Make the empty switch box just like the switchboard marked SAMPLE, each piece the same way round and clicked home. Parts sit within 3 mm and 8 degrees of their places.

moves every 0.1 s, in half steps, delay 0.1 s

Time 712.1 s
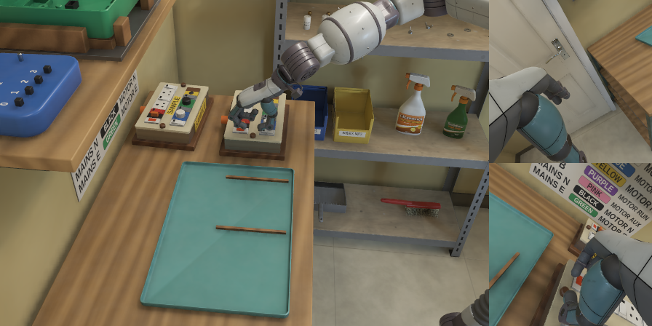C539 R507711554496600502401496513021t524529633i525587635m508555593e636625595 L536664301499600500599501487119t521514652i530370654m506370654e652674276

R504428502t497489506i498510506
R510412500t497492507i498508507
R524406498
R546412494498500498500i499501502e542464514
R574434494498500496500t500500501
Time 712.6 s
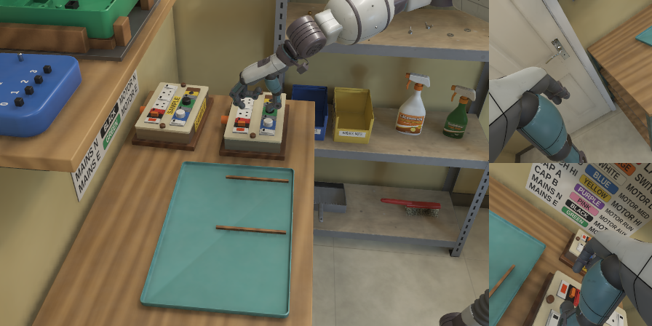C539 R514689553496600502401496513036t521519641i523597642m508555593e643618598 L536664301499600500599500487119t521514652i530370654m506370654e652674276

R588458492498500494500t500500501
R590478490t502500500
R578490492498500496500
R562498494498500496500
R544500494498500496500
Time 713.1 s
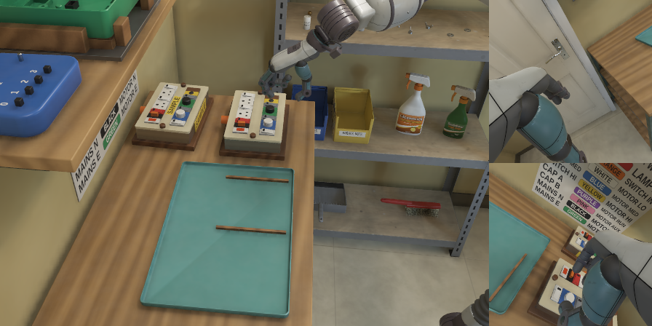C539 R533685551498600501401498513036t523519641i523597643m508555593e660614601 L536664301499600500599501487119t521514652i530370654m506370654e652674276

R530500494
R520502498
R510502500498498498500
hold
hold
